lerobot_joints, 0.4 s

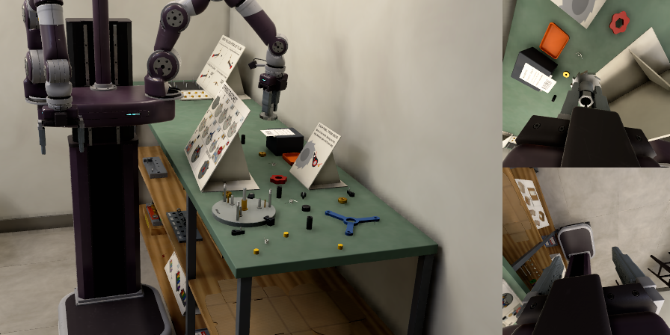R joints -7 -3 39 120 0 24 8, 313 -155 173, 0 0 -100, 0 -100 0, 94. L joints 74 14 26 98 -8 47 -40, 140 540 219, -11 -4 -99, 48 -88 -2, 28. Torso joints 792. Base. Camera 2109 -197 756, -89 31 -34, 31 95 4
{"right_j1.pos": -7.4, "right_j2.pos": -2.6, "right_j3.pos": 38.8, "right_j4.pos": 120.2, "right_j5.pos": -0.2, "right_j6.pos": 23.5, "right_j7.pos": 7.7, "right_grip.pos": 100, "left_j1.pos": 73.7, "left_j2.pos": 14.0, "left_j3.pos": 25.8, "left_j4.pos": 98.0, "left_j5.pos": -7.6, "left_j6.pos": 46.6, "left_j7.pos": -39.7, "left_grip.pos": 30, "t1.pos": 791.6, "forward.pos": 0.0, "left.pos": 0.0, "turn_left.pos": 0.0}

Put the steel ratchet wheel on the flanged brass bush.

{"right_j1.pos": -7.4, "right_j2.pos": -2.5, "right_j3.pos": 38.8, "right_j4.pos": 120.2, "right_j5.pos": -0.1, "right_j6.pos": 23.5, "right_j7.pos": 7.5, "right_grip.pos": 100, "left_j1.pos": 56.1, "left_j2.pos": 16.5, "left_j3.pos": 25.0, "left_j4.pos": 95.4, "left_j5.pos": -3.1, "left_j6.pos": 51.4, "left_j7.pos": -12.8, "left_grip.pos": 22, "t1.pos": 791.7, "forward.pos": 0.3, "left.pos": -0.2, "turn_left.pos": 0.0}
